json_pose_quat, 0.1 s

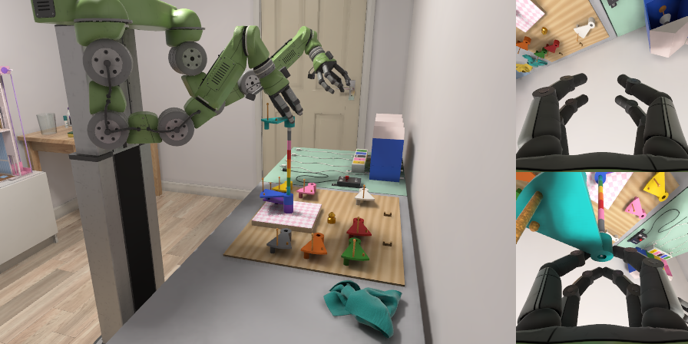R 493 90 1122, 46 30 -84, -55 84 0, 23, tips 18 -19 146, 18 20 146, -18 5 146, -18 -4 146. L 577 465 1171, 61 -35 -71, 50 87 0, 43, tips 18 30 147, 18 -29 146, -18 -30 147, -18 30 146. Base. Camera 762 -994 1310, -32 89 -31, 94 33 -1
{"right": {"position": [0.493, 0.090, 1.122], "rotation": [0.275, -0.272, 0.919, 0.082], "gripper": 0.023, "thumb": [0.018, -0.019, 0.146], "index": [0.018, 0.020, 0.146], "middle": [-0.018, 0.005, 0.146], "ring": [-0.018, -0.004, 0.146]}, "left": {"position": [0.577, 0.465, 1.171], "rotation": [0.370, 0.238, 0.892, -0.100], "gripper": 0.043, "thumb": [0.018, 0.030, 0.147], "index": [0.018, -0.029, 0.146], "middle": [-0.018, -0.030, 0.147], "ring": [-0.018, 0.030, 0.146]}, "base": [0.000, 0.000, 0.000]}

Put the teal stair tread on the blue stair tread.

{"right": {"position": [0.494, 0.089, 1.098], "rotation": [0.277, -0.240, 0.928, 0.072], "gripper": 0.009, "thumb": [0.018, 0.004, 0.135], "index": [0.018, -0.013, 0.130], "middle": [-0.018, -0.024, 0.126], "ring": [-0.018, 0.026, 0.125]}, "left": {"position": [0.578, 0.465, 1.171], "rotation": [0.371, 0.238, 0.892, -0.100], "index": [0.018, -0.029, 0.147], "ring": [-0.018, 0.030, 0.147]}}
